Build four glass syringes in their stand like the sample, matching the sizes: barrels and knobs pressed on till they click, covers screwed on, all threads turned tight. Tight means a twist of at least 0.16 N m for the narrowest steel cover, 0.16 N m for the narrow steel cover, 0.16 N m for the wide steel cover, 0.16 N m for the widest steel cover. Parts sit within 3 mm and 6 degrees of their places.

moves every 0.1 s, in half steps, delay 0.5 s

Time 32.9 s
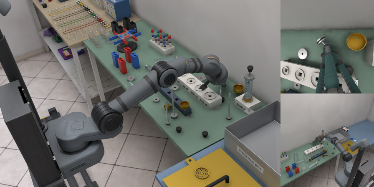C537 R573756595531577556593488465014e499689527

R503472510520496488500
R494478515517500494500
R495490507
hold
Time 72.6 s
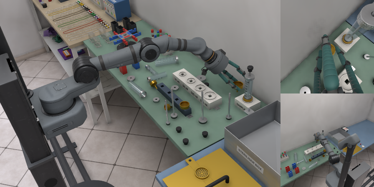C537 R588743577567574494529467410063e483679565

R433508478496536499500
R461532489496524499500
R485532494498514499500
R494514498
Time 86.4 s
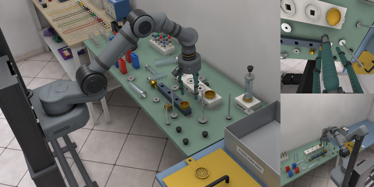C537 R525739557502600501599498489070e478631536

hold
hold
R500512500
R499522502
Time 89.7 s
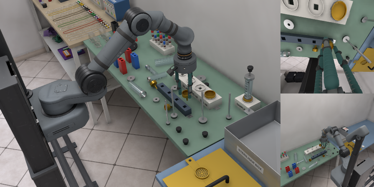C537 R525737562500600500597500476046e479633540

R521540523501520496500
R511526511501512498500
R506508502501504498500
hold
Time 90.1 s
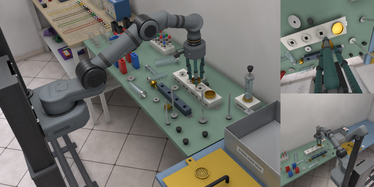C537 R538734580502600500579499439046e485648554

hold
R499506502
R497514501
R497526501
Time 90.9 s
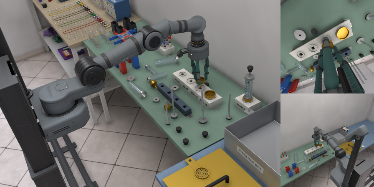C537 R542741586503600500568498427046e487662559

R500510500503562499500
R500510500502576501500
R500508500502580501500
R500508500502582501500
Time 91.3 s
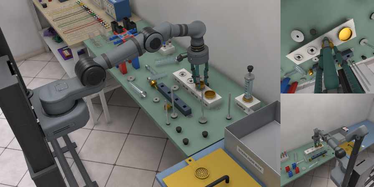C537 R542747586503600500568498427046e488664559

R498508499502582501500
R500504500502582501500e496508509
R500498500502580501500
R498498499503582499500
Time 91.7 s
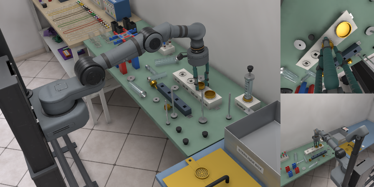C537 R542748586504600501536499407046e488665560

R498498499503586499500
R498500499502586501500
R497500501502576501500
R498502499500536500500
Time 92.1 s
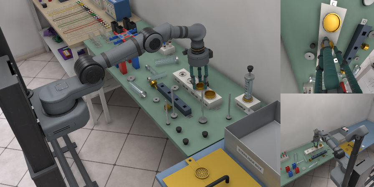C537 R542749586503600500477501403046e487665561

R498504499500498500500
R498508499500488500500
R498508499
hold
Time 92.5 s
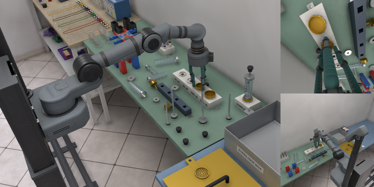C537 R542749586503600501426503432046e486666562

hold
R498510499499498502517
hold
hold
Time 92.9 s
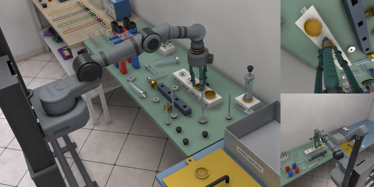C537 R542749586504600501419504441046e486666562

hold
hold
R502498501
hold
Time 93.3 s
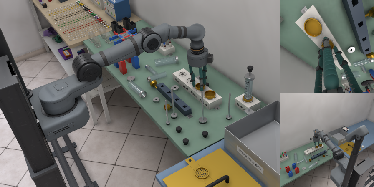C537 R542749586504600500420503441046e486666563

hold
hold
R496470499503504499500e492474503
R492442493505508498500
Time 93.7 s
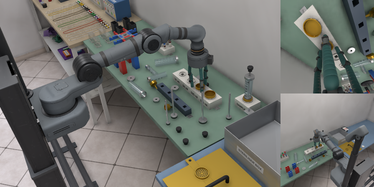C537 R542751586503600500420503440063e486667562

R481434477511514498500
R468444462516522498500
R461446446519530497500
R451440440523534496500
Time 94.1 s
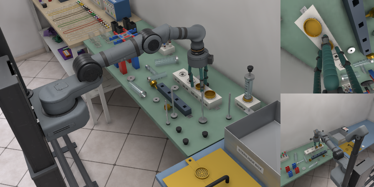C537 R542750586503600500420503440063e486667562

R445432431527538498500
R443428426530540501500
R446430425531538503500
R449434428530536505500
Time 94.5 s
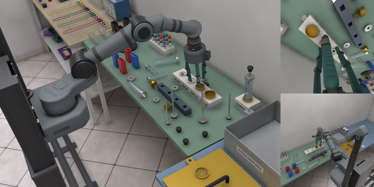C537 R537735579507599512411512455063e476645557

R451440434529532507500
R456448442525528508500
R462458449522524509500
R468470455520520510500
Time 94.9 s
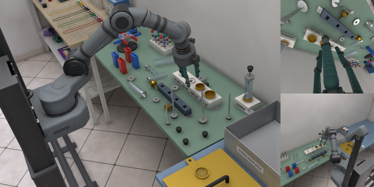C537 R527722565514595528404520482063e464630547

R475480465514512508500
R488490482507506503500
hold
R499502502
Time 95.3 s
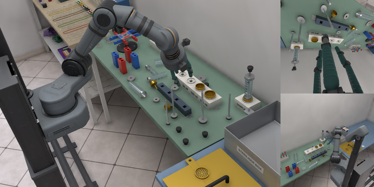C537 R517709551519588542402517508063e452620535

hold
hold
hold
B500505500
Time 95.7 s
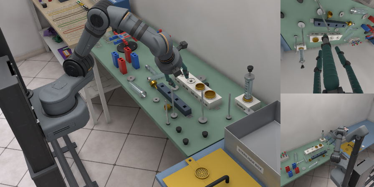C537 R513705545521585549403513518063e448617529

B500515500
B500527500
B500538501
B500548501
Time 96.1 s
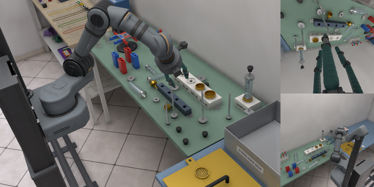C537 R513705545520585548402513518063e449617529

B500556501
B500561501
B500564501
B500565501
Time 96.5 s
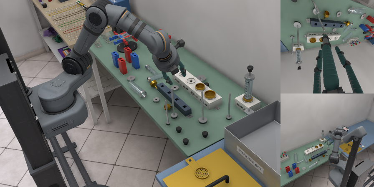C537 R510705552520585549402513518063e446617534

B500564501
B500561501
B500555501
B500547500
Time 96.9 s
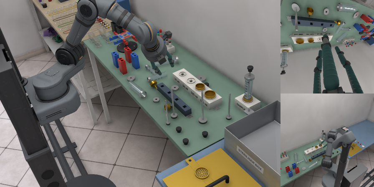C537 R498705574520585549402513517063e435617555

B500537500
B500526500
B500515501
hold
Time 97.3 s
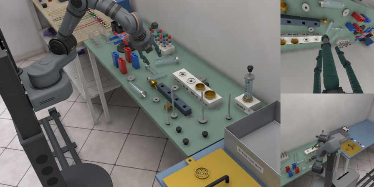C537 R485705599520585548402513517063e422617580

hold
hold
hold
hold
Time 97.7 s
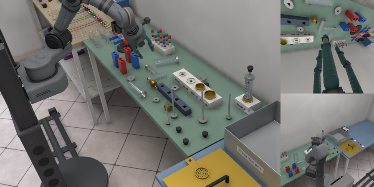C537 R478705613520585548402513517063e414617595

hold
hold
hold
R500506500e500506500
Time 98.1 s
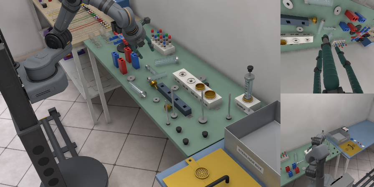C537 R478705612520585549402513517063e413617596

R500520500e500520500
R500534500e500534500
R500546500e503542499
R500550500e503542499
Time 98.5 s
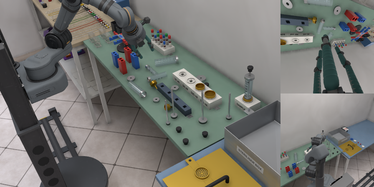C537 R478705613520585549402513517063e413617596

R499544502e503540499
R500542500e500542500
R500544500e500544500
R500544500e500546500
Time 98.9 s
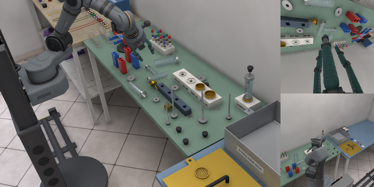C537 R478711613520585549402513517063e413621596

R500542500e500544500
R500542500e500544500
R500544500e500544500
R500538500e497542501
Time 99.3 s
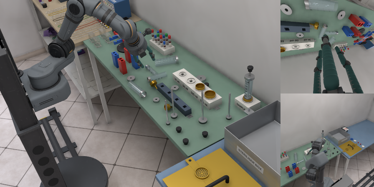C537 R478721613520585549402513517063e414630596

R500526500e495534502
hold
hold
hold
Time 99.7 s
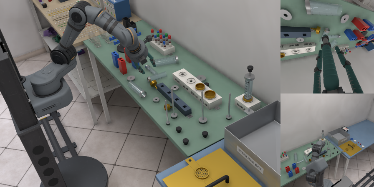C537 R478731613520585549402513517063e414640596

hold
hold
R498520495500500500508
R498538489
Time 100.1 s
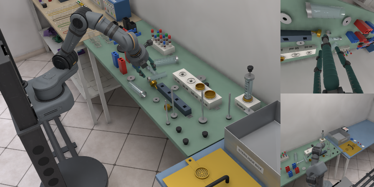C537 R478735613520585548402513517063e413647596

R499546491
R501544496
R502540505
R506532511
R505518510
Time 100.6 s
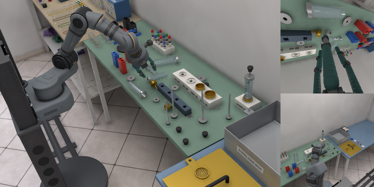C537 R478736612520585548402513517064e414647596

hold
hold
hold
R506512502
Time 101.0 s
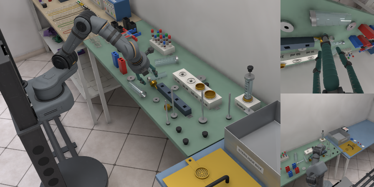C537 R478746612519585549402513517071e417651594

R510526506500498500500
R511536515
R510538519
R505524515
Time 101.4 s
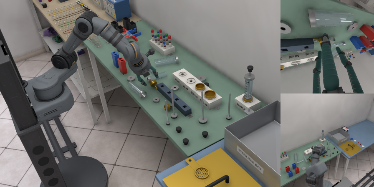C537 R478748613520585549402513517071e418652594

R502508505500500500500
hold
hold
hold
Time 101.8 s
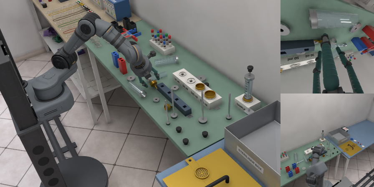C537 R480753614519585549402512516071e421655594

R498500499500500500466
hold
R500500500
hold
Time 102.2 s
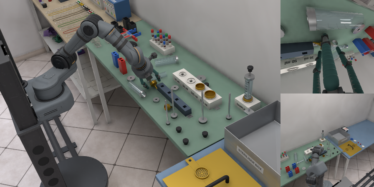C537 R481756616519585549402512516071e423657595

hold
hold
hold
hold
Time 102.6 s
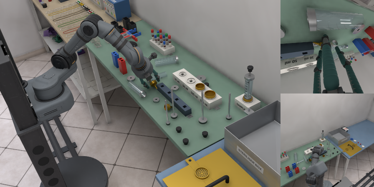C537 R481756616519585549402512516060e423657595

hold
hold
R508470507
R522442520
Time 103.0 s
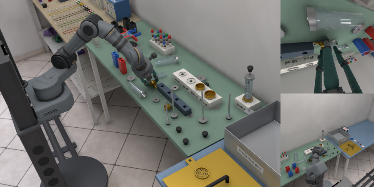C537 R481756616519585549402512516047e423657595

R558440533
R585456542497496497500
R576474530486482482500
R551484513473466466500
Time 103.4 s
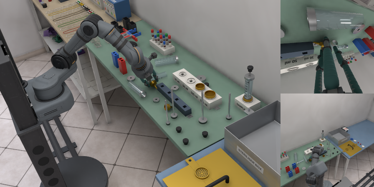C537 R481754617519585549402512516046e422656595

R529486503462458459500
R524490499458456460500
R527494498456456465500
R527494496454456469500
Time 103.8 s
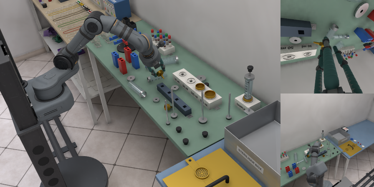C537 R494744624518586547402514512046e426655599

R527492496453456473500
R526492495452456475500e482502536
R526490495450454478500e484506535
R524490492449456482500
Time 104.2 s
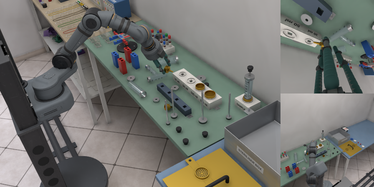C537 R501742625532590531412540475046e423654606

R525492491446458483500
R525492491446458485500
R524490492443458491500
R524492488442462495500
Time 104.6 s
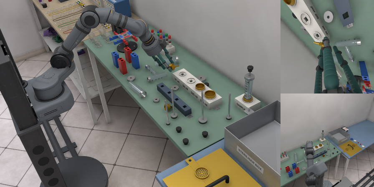C537 R507740624544589512436540435046e419653614

R524492488441464498500
R523492485440464500500
R523492485441464503500
R522492483440466506500
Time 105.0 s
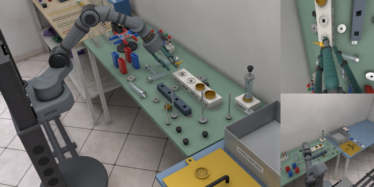C537 R512739623554584493466514407046e418655620

R521492485438470510500
R521492485438472510500
R522492483437472514500
R521492480436474516500
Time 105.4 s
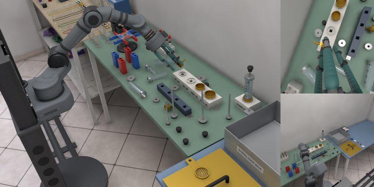C537 R517737620560575474494472404046e419659627

R521492480437476518500
R521494480436480520500
R519494479437482525500
R519494479438484527500
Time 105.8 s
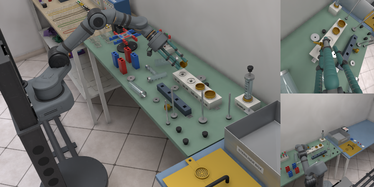C537 R522735618564563456517433428046e422665633

R517496479437488529500
R515498478437492529500
R512500479438494532500
R512500479442496533500
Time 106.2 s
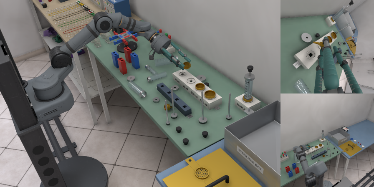C537 R527734613565547440537412472046e428673638

R509502482447498531500
R507508483455500527500
R504520491466500521500
R501526496478502513500
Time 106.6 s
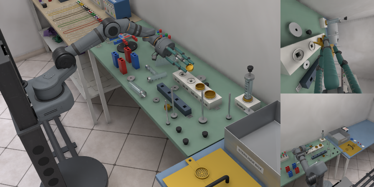C537 R530733609563528427556419517046e435684640

R500518500489502506500
hold
hold
hold
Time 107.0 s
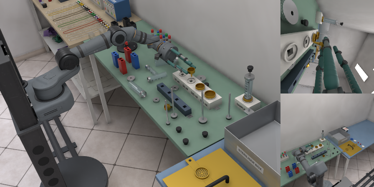C537 R532734605559513420571444543046e441696641

R498504506502498494500
R494510509504498489500
R494528509
R497544501
